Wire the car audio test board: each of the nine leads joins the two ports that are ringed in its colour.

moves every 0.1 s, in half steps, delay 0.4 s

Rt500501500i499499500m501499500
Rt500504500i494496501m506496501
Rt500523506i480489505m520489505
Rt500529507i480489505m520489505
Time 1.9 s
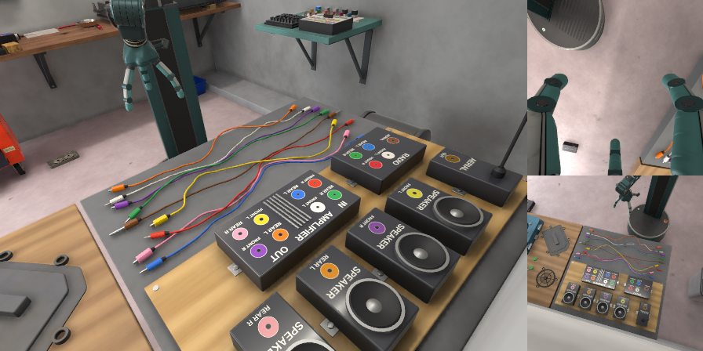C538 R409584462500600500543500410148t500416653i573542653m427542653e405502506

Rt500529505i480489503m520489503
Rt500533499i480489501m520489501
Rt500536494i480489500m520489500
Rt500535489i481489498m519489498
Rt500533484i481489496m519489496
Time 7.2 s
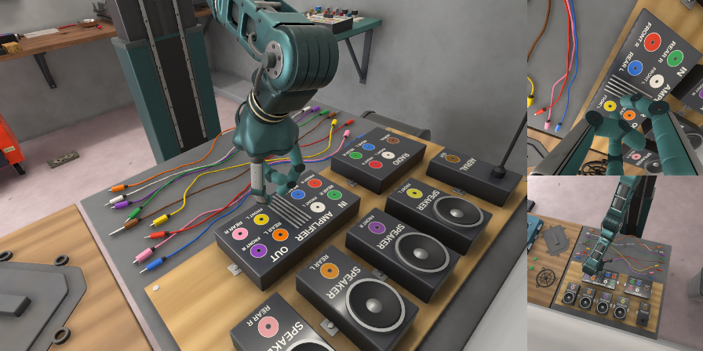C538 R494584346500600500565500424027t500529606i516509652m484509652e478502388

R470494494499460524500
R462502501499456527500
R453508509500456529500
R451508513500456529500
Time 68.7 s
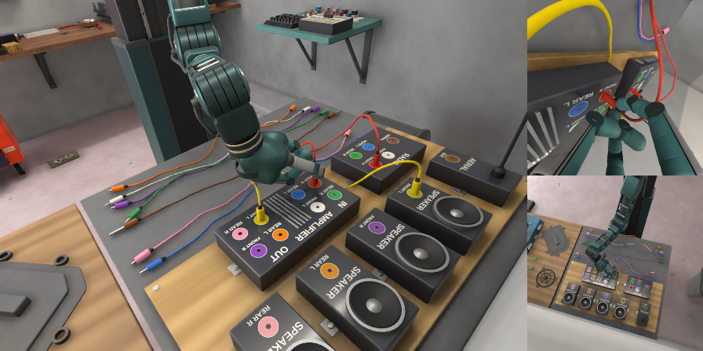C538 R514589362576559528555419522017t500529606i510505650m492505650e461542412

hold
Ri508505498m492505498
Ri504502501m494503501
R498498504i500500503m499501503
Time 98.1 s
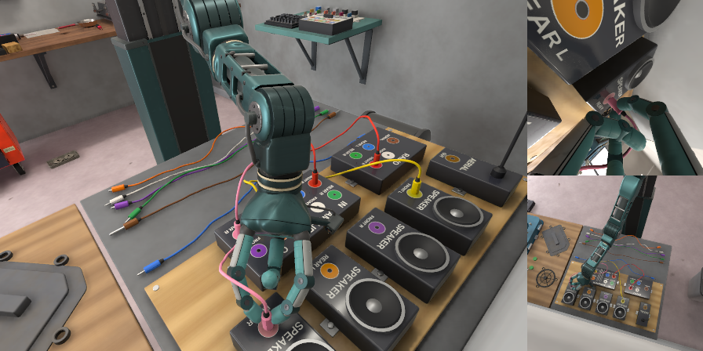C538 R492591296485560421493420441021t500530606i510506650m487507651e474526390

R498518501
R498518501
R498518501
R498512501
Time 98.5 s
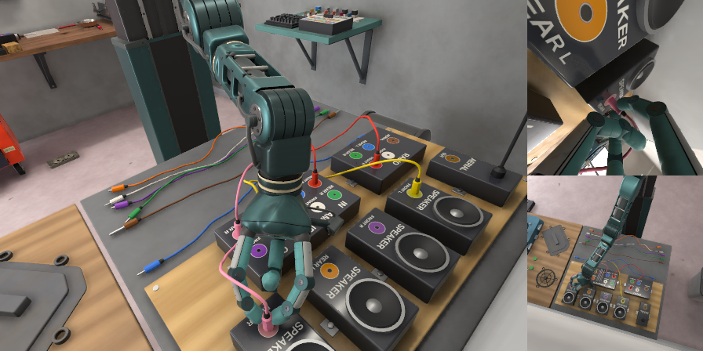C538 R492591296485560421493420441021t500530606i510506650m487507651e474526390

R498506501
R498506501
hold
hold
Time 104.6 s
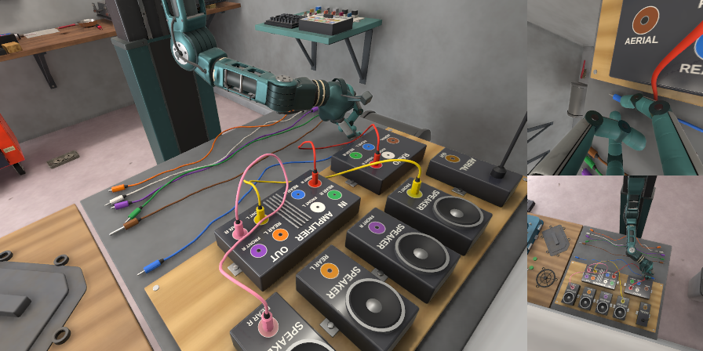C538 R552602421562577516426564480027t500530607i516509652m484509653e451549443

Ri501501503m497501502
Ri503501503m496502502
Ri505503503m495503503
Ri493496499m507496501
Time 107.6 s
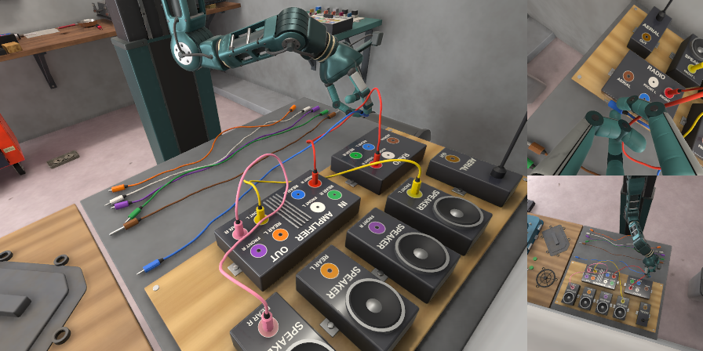C538 R550580409549581467437506422020t500529604i510506651m488507651e453549442

R499494472459480529500
R500500474461480532500
R501506476463482534500
R500514478464482533500
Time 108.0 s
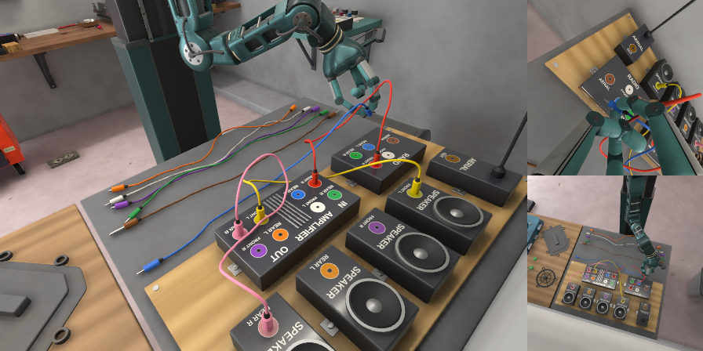C538 R550576403541575449453470417020t500529604i510506651m488507651e460549440

R499524484470484531500
R500530488476488525500
R498530494483494518500
R499528498490496514500
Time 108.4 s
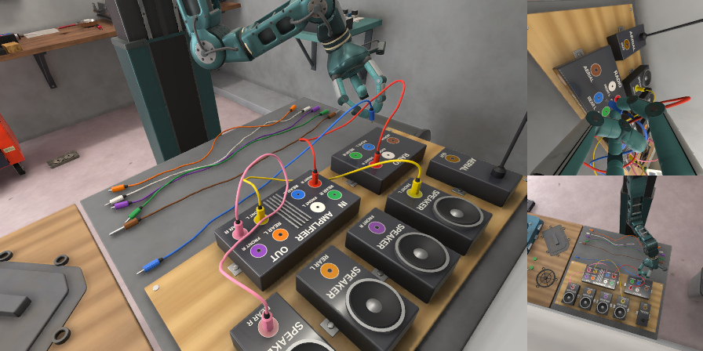C538 R549577397533567434475438425020t500529604i510506651m488507651e466548439

R500518500
R500508500499498503500
hold
R500502500500500500500
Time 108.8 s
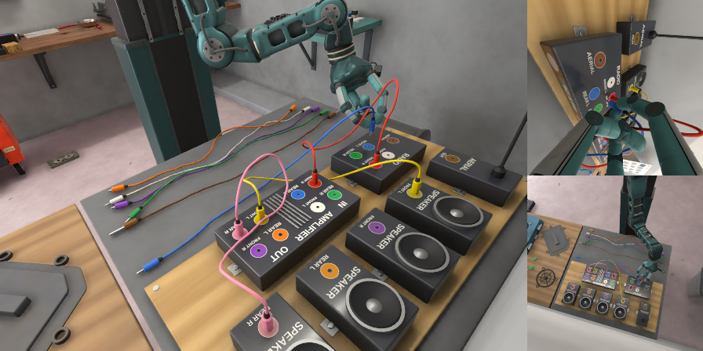C538 R549583394528561426493424435019t500529605i510506651m488507651e469547439

hold
R500500500
Rt500500501i491495496m508495497
Ri484491489m516491489
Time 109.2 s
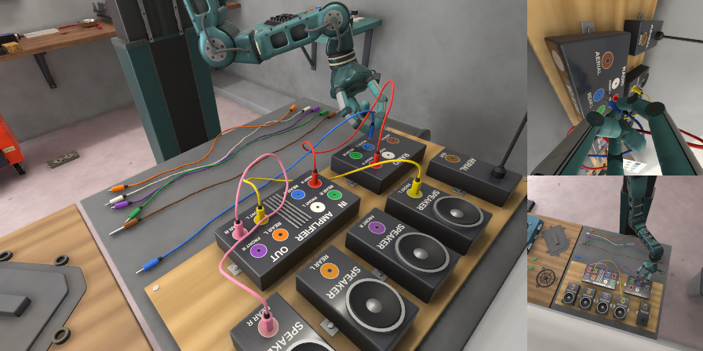C538 R549584394527561425495423436020t500529604i510506651m488507651e469547439

Rt500501502
hold
hold
Rt500499498m515491490
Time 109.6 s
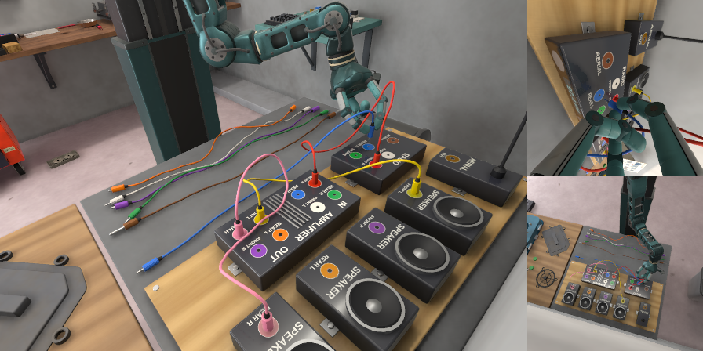C538 R549585394527561425495423436020t500529605i510506651m488507651e469547439

hold
hold
hold
hold
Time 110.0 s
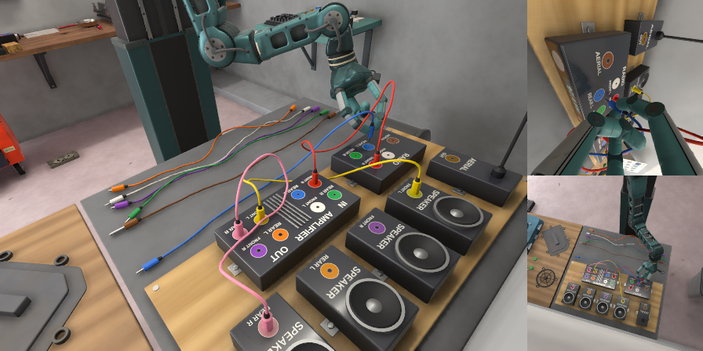C538 R549585394527561425495423436019t500530606i510505650m489506650e469547439

R501508502494500499500
R501514504492502498500
R501516504493502500500t500501502
R500514500497500499500
R500512500
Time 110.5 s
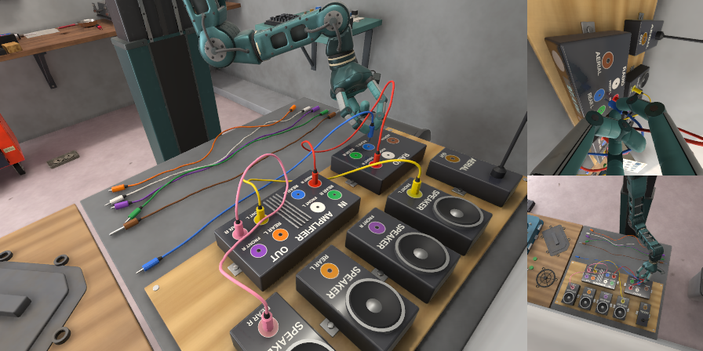C538 R549585394527560425495423436018t500529604i509505650m489506650e469547439

R497512499t500500498
hold
hold
hold
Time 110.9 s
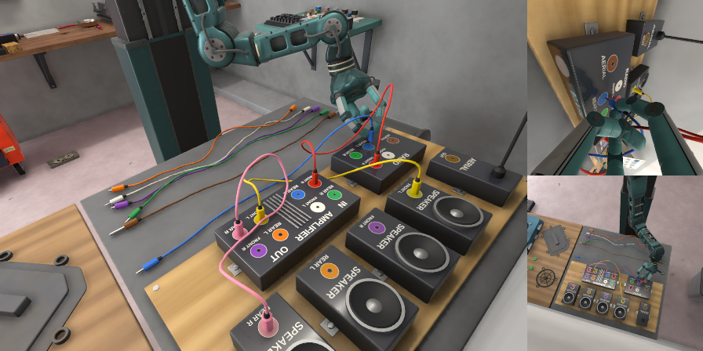C538 R549588395527557422494421440018t500530606i509505650m489506650e468547440

hold
hold
R500496500
R500488500
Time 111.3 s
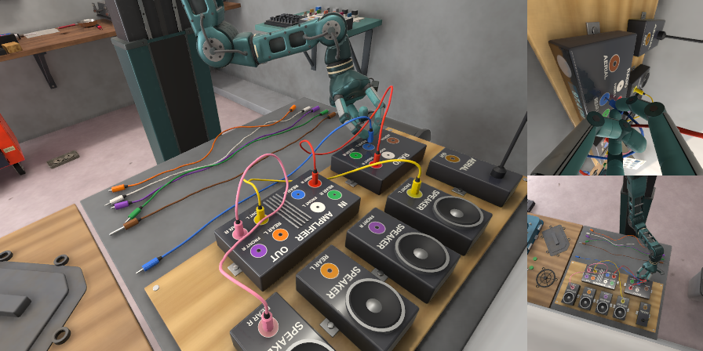C538 R549588395527557422494420440018t500529604i509505650m490506650e468548440

hold
R500496500
hold
hold
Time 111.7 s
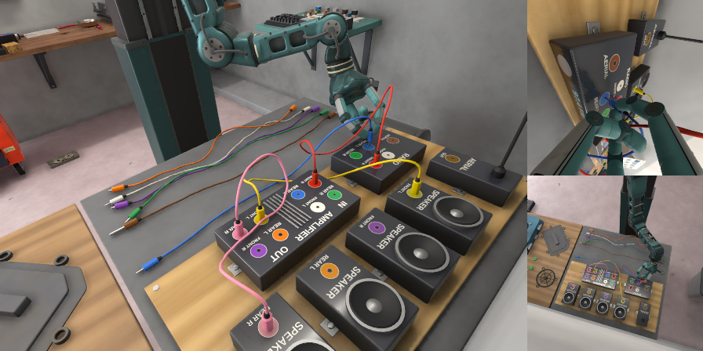C538 R549587395527557422494421440018t500529604i509505650m490506650e468548440

R499500498496500505500
R501500497492502510500
R501502497492502513500
R499502496493502512500
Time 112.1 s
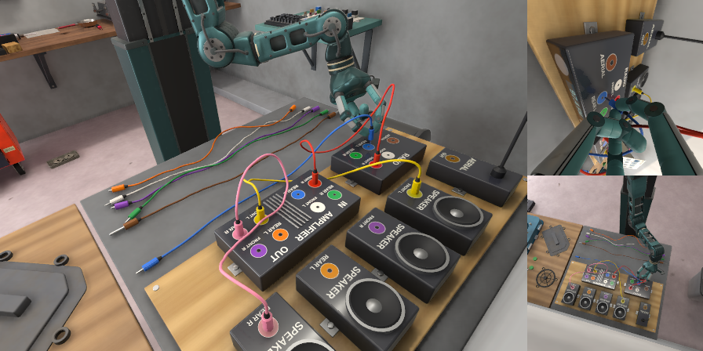C538 R549587395527557423494421439018t500529604i509505650m490506650e468547440

R499506498496500508500
R500510500
R500510500
R499508498
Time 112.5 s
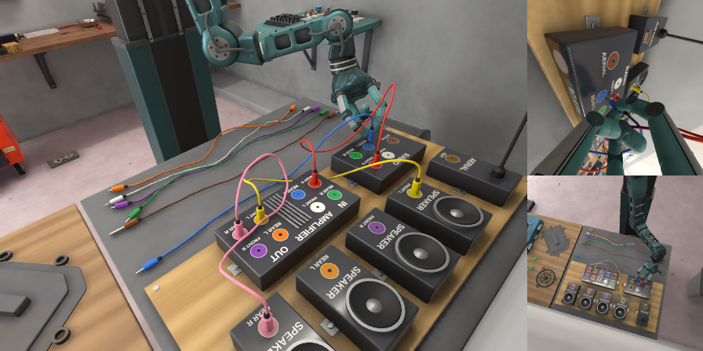C538 R549587394522555419500417444018t500529604i509505650m490506650e471547440

hold
R500504500
hold
hold
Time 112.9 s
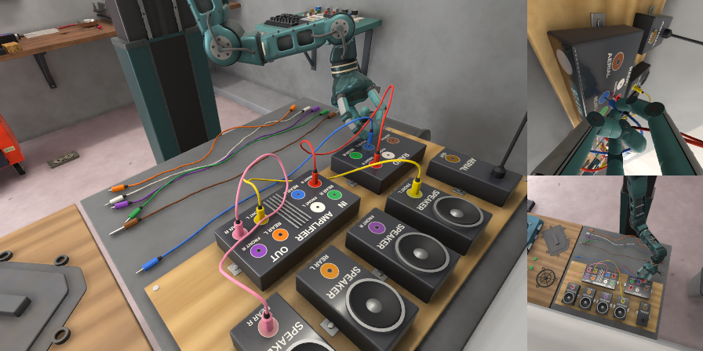C538 R549589394521554419501417445017t500529604i509505650m490506650e472547440

hold
hold
R499504498
R499508498
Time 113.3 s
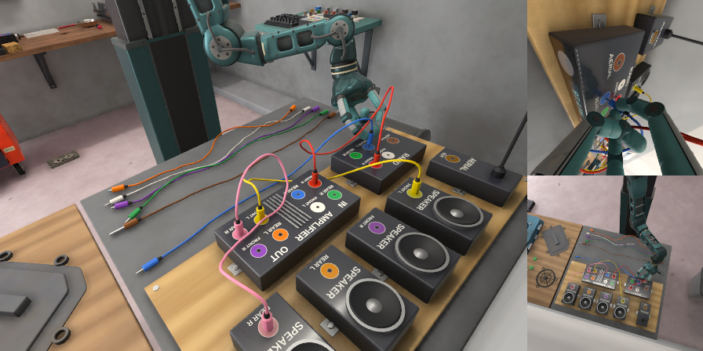C538 R549589394522554419501417445018t500529604i509505650m490506650e472547440

R499512498
R500516500
R500518500
R499518498
R498522497
hold
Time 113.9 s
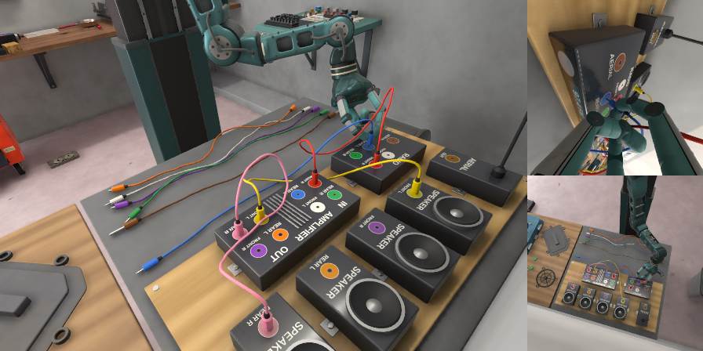C538 R549590394522554419501417445017t500529604i509505650m490506650e471547440

hold
hold
Rt500500502i508505499m492505499
hold
